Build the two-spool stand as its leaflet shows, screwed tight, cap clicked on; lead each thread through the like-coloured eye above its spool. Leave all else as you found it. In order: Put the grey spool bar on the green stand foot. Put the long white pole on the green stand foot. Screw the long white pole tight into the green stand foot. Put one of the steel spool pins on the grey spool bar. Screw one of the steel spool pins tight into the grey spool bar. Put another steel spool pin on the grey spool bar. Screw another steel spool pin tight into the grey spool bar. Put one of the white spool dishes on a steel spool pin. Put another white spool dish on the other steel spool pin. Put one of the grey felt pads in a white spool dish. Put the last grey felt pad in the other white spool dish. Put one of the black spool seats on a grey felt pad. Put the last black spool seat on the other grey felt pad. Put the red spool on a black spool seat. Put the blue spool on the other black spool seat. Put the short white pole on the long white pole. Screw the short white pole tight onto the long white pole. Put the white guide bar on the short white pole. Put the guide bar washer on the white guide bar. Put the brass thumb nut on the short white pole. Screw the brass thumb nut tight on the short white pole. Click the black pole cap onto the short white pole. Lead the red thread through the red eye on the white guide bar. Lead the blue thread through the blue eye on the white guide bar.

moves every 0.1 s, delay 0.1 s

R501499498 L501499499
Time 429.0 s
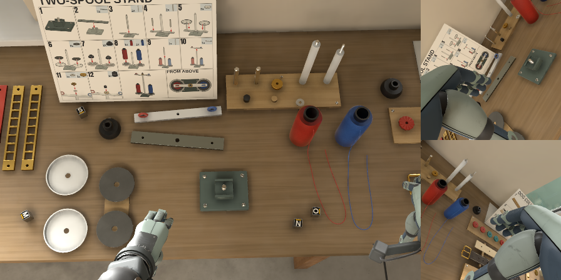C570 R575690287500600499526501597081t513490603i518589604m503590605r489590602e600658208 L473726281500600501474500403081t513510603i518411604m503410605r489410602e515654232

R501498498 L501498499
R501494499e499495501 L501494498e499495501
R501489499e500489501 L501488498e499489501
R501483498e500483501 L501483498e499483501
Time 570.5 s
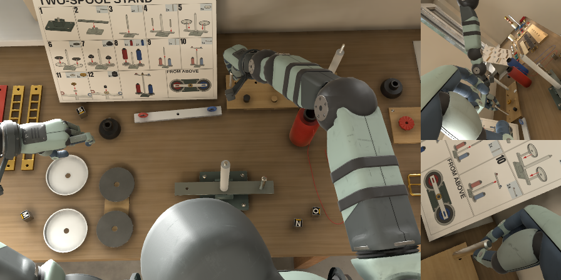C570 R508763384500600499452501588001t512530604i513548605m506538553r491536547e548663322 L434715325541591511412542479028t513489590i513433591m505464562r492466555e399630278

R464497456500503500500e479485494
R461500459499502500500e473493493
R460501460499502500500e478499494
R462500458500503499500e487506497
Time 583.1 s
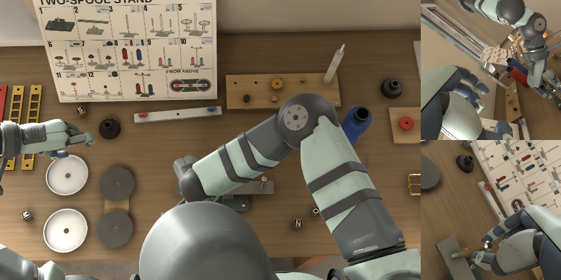C570 R483767322500600500463501593006t513526604i513552605m506538558r491535552e535672319 L434715325541591511412542479028t513489590i513433591m505464562r492466555e399630278

Rt490504500i509497500
Rt491505500i508495500
Rt497507499i503494499
Rt505509499i498491498
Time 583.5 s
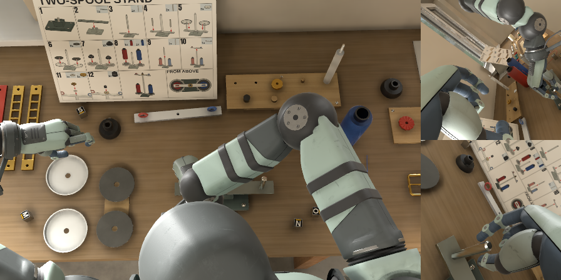C570 R483767322500600500463501593002t503529604i523549605m506538558r491535552e535672319 L434715325541591511412542479028t513489590i513433591m505464562r492466555e399630278

Rt510512498i495488497
Rt511507499i495491498
Ri496492497
Rt510507498
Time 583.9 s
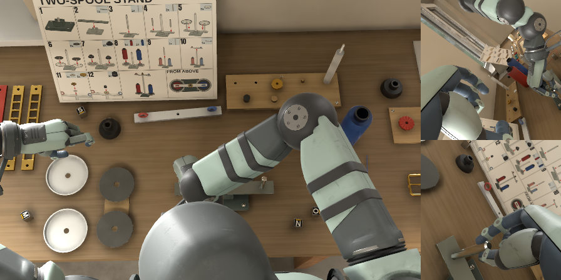C570 R483767322500600500463500593000t506533604i520546606m506538558r491535552e535672319 L434715325541591511412542479028t513489590i513433591m505464562r492466555e399630278

Rt510509497
Ri497491496
Rt510511496i497490495
hold
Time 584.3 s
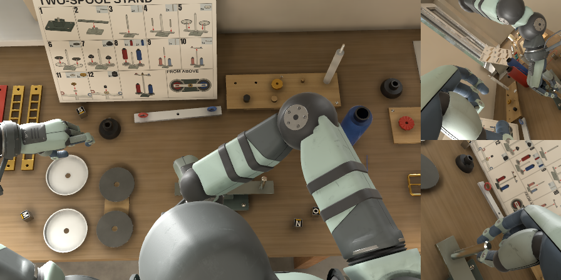C570 R483767322500600500463501593000t508531604i518547606m506538558r491535552e535672319 L434715325541591511412542479028t513489590i513433591m505464562r492466555e399630278

Rt509512495i499489495
Rt507513495
Rt503500500i498501500
Rt502497500i498503500
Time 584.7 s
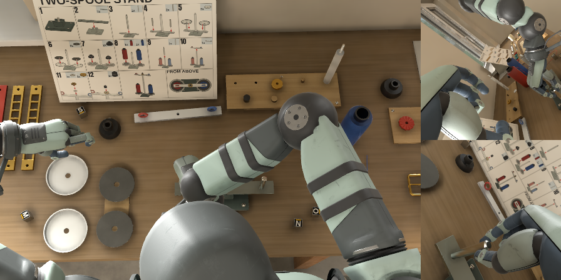C570 R483767322500600500463501593001t511530604i515548605m506538558r491535552e535672319 L434715325541591511412542479028t513489590i513433591m505464562r492466555e399630278

Rt502495500i498505500
Rt501497500i501503500
Rt495499500i505501500
Rt491503500i508498500
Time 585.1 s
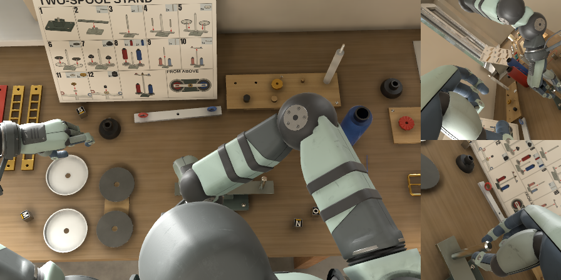C570 R482767322500600500463501593007t512526604i514552605m506538558r491535552e535672319 L434715325541591511412542479028t513489590i513433591m505464562r492466555e399630278

Rt490505500i509496500
Rt495506499i506495499
Rt502508499i500492499
Rt508511498i495489497
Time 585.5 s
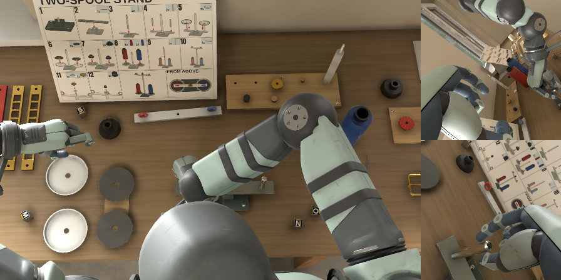C570 R483767322500600500463501593000t503530604i523548605m506538558r491535552e535672319 L434715325541591511412542479028t513489590i513433591m505464562r492466555e399630278

Rt510511498i494488496
Rt510507499i496492497
hold
Rt510508498
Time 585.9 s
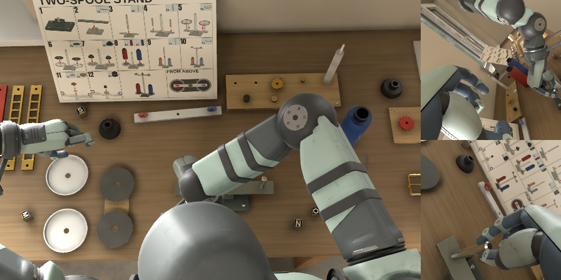C570 R482767322500600500463501593000t506532605i519546605m506538558r491535552e535672319 L434715325541591511412542479028t513489590i513433591m505464562r492466555e399630278

Rt510509497i497491496
Rt510510496
Ri497489495
Rt509512495
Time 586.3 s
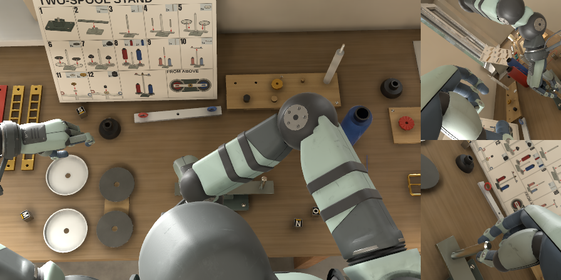C570 R483767322500600500463501593000t508531605i517547606m506538558r491535552e535672319 L434715325541591511412542479028t513489590i513433591m505464562r492466555e399630278

Rt508513495
hold
Rt502499500i498502500
Rt502496500i498505500
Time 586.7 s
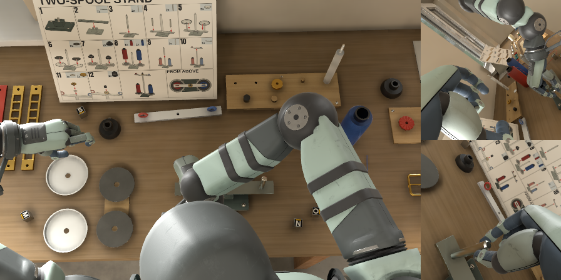C570 R483767322500600500463501593001t511530604i515548605m506538558r491535552e535672319 L434715325541591511412542479028t513489590i513433591m505464562r492466555e399630278

Rt501496500i499505500
Rt498498500i503503500
Rt492501500i507500500
Rt490504500i509496500
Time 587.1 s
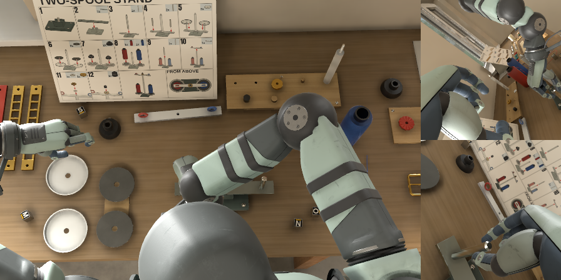C570 R482767322500600500463501593007t511526605i515553606m506538558r491535552e535672319 L434715325541591511412542479028t513489590i513433591m505464562r492466555e399630278

Rt492506499i507494499
Rt499507499i502493499
Rt506510499i497490498
Rt510511498i495488496
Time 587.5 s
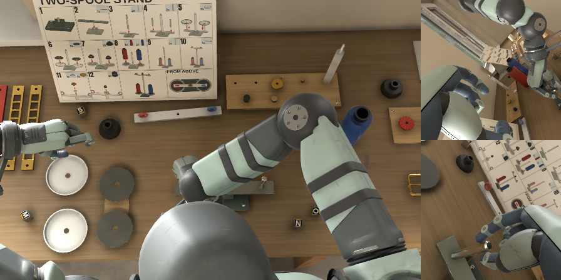C570 R483767322500600500463501593000t504533604i522546605m506538558r491535552e535672319 L434715325541591511412542479028t513489590i513433591m505464562r492466555e399630278

Rt511507499i496492497
hold
Rt510507498i497492497
Rt510508497i497491496
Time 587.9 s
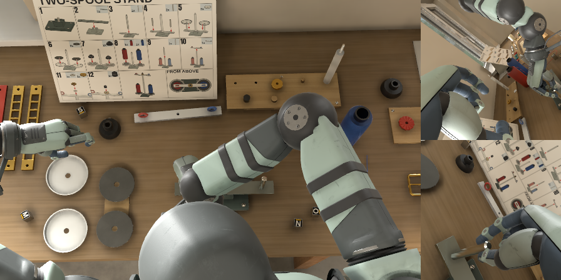C570 R483767322500600500463501593000t506532605i520546605m506538558r491535552e535672319 L434715325541591511412542479028t513489590i513433591m505464562r492466555e399630278

Rt509510497i496490496
Rt509510496
Rt509512495i497489495
hold
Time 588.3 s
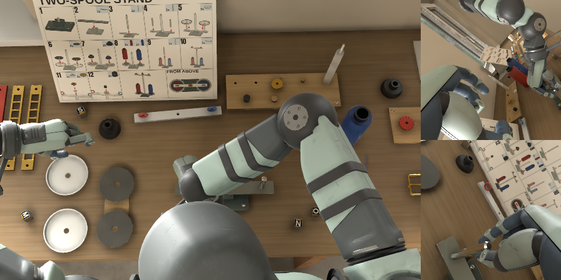C570 R483767322500600500463501593000t509530605i516548606m506538558r491535552e535672319 L434715325541591511412542479028t513489590i513433591m505464562r492466555e399630278

hold
Rt502500500i500501500
Rt502497500i500504500
Rt501496500i499505500
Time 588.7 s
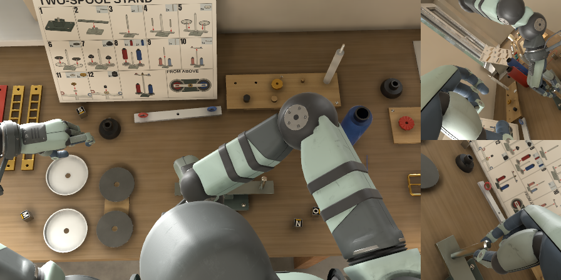C570 R483767322500600500463501593003t512528605i513550606m506538558r491535552e535672319 L434715325541591511412542479028t513489590i513433591m505464562r492466555e399630278

Rt499497500i502503500
Rt494500500i506501500
Rt491503500i509497500
Rt491505500i509495500
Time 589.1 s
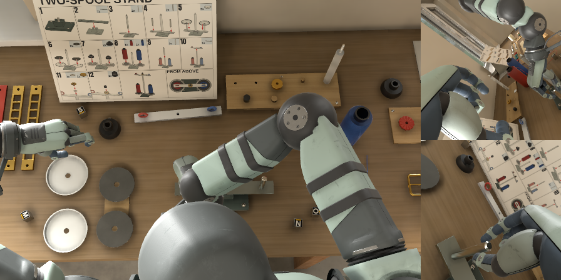C570 R482767322500600500463501593007t509526605i517552605m506538558r491535552e535672319 L434715325541591511412542479028t513489590i513433591m505464562r492466555e399630278

Rt496506499i504494499
Rt503509499i498492498
Rt509511498i495489496
Rt510511498i495489496
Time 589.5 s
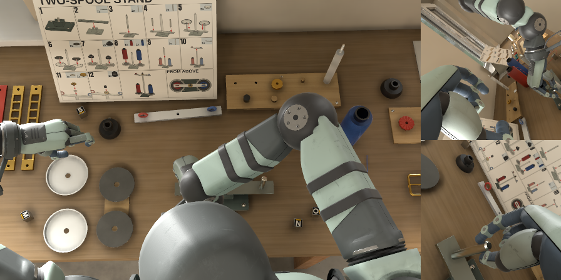C570 R483767322500600500463501593000t505533604i521545605m506538558r491535552e535672319 L434715325541591511412542479028t513489590i513433591m505464562r492466555e399630278

Rt510507499i496492498
Rt510507498
Ri497492497
Rt510509497i497491496
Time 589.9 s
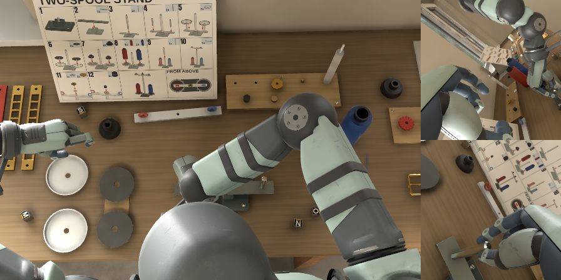C570 R483767322500600500463500593000t507532605i519547606m506538558r491535552e535672319 L434715325541591511412542479028t513489590i513433591m505464562r492466555e399630278

Rt509511496i497490495
hold
Rt509513495i499489495
hold
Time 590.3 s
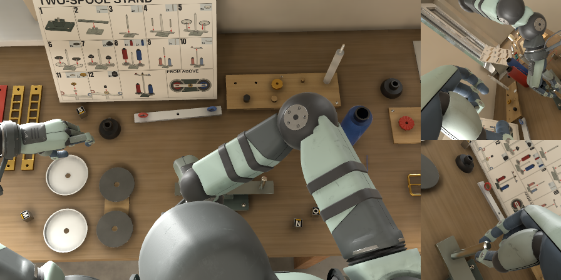C570 R483767322500600500463501593000t510530605i515548605m506538558r491535552e535672319 L434715325541591511412542479028t513489590i513433591m505464562r492466555e399630278

hold
Rt502498500i499502500
Rt501495500i499505500
Rt500496500i500505500
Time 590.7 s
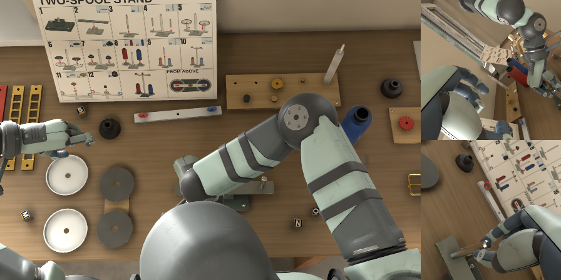C570 R483767322500600500463501593003t512529605i513549605m506538558r491535552e535672319 L434715325541591511412542479028t513489590i513433591m505464562r492466555e399630278

Rt496498500i504503500
Rt492502500i508499500
Rt490505500i509496500
Rt493506499i506494499
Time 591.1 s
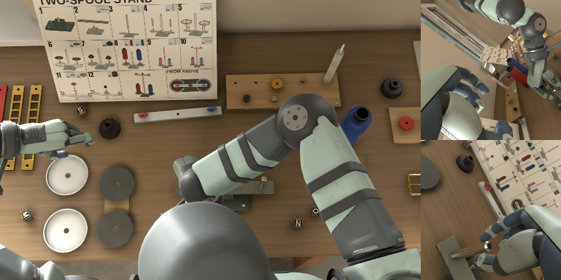C570 R482767322500600500463501593006t507526605i519552605m506538558r491535552e535672319 L434715325541591511412542479028t513489590i513433591m505464562r492466555e399630278

Rt500508499i501493499
Rt507510498i496490497
Rt511512498i495488497
Rt511506499i496492498
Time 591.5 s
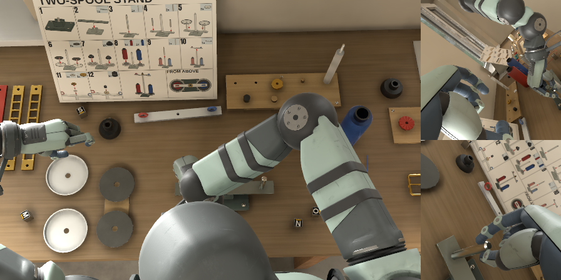C570 R483767322500600500463501593000t505534604i521545605m506538558r491535552e535672319 L434715325541591511412542479028t513489590i513433591m505464562r492466555e399630278

hold
Rt510507498i497492496
Rt510509497i497491496
Ri497490495
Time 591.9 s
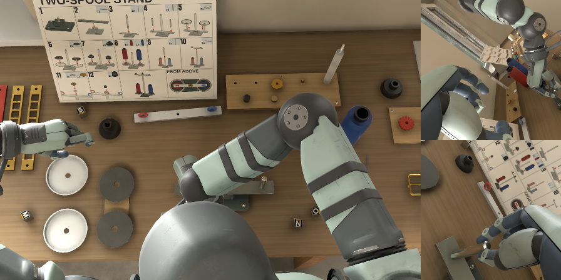C570 R483767322500600500463500593000t507532605i519546606m506538558r491535552e535672319 L434715325541591511412542479028t513489590i513433591m505464562r492466555e399630278

Rt510511496i497490495
hold
Rt508513495
hold
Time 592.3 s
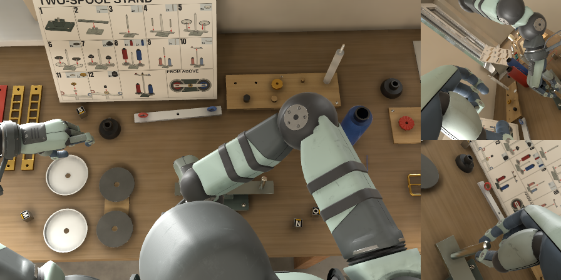C570 R483767322500600500463501593000t510530605i516548605m506538558r491535552e535672319 L434715325541591511412542479028t513489590i513433591m505464562r492466555e399630278

Rt503499500i498501500
Rt503496500i497504500
Rt503495500i498505500
Rt499497500i502503500
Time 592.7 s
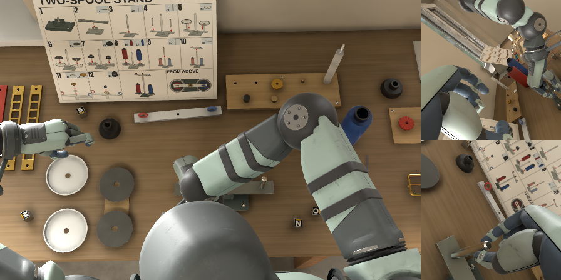C570 R483767322500600499463501593005t512527605i513551605m506538558r491535552e535672319 L434715325541591511412542479028t513489590i513433591m505464562r492466555e399630278

Rt494500500i507500500
Rt490504500i509497500
Rt491505500i508495500
Rt497507499i503494499
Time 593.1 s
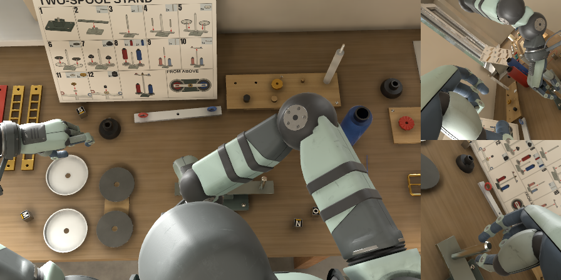C570 R483767322500600500463501593004t505528605i521551605m506538558r491535552e535672319 L434715325541591511412542479028t513489590i513433591m505464562r492466555e399630278

Rt505509499i498491498
Rt510512498i495488497
Rt511507499i495491498
Ri496492497
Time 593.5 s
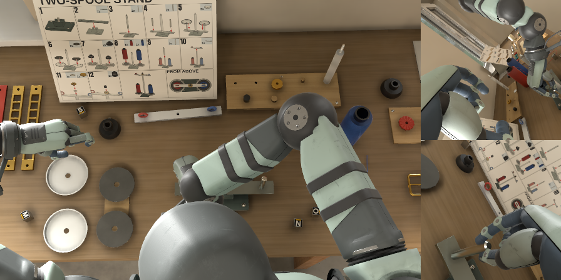C570 R483767322500600500463501593000t505534604i521545605m506538558r491535552e535672319 L434715325541591511412542479028t513489590i513433591m505464562r492466555e399630278

Rt510507498
Rt510509497i497491496
hold
Rt509511496i497490495
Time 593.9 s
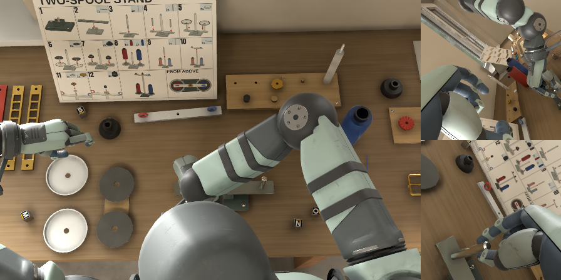C570 R483767322500600500463501593000t507531605i518547606m506538558r491535552e535672319 L434715325541591511412542479028t513489590i513433591m505464562r492466555e399630278

Rt509512495
hold
Rt508513495
Rt503500500i498501500
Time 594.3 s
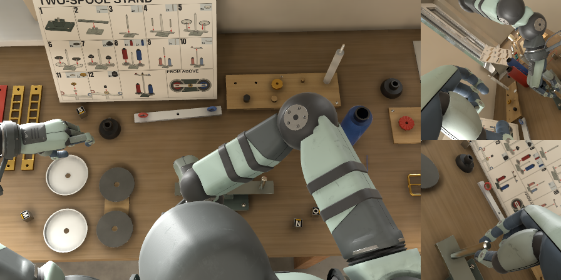C570 R483767322501600500463501593001t511530604i515548605m506538558r491535552e535672319 L434715325541591511412542479028t513489590i513433591m505464562r492466555e399630278

Rt502497500i498503500
Rt502496500i498505500
Rt500497500i501503500
Rt495499500i505501500
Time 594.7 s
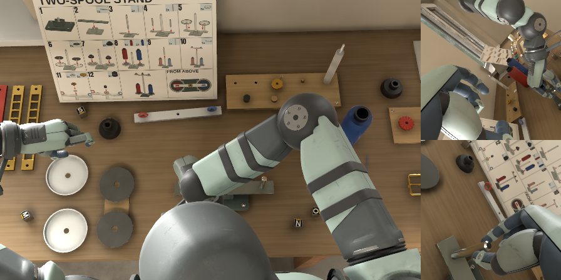C570 R483767322500600500463501593006t513527605i513552605m506538558r491535552e535672319 L434715325541591511412542479028t513489590i513433591m505464562r492466555e399630278

Rt491502500i508498500
Rt490505500i509496500
Rt494506499i505495499
Rt502509499i500492498
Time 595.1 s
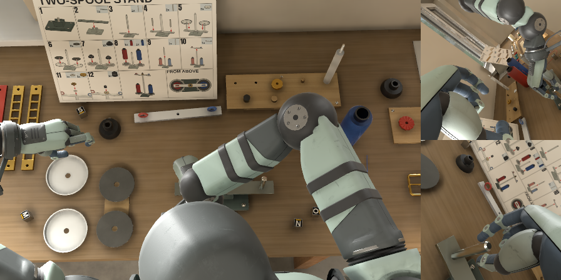C570 R483767322500600500463501593002t503529605i523549605m506538558r491535552e535672319 L434715325541591511412542479028t513489590i513433591m505464562r492466555e399630278

Rt508511498i495489497
Rt511512498i495488497
Rt510506499i496492498
Rt510507499
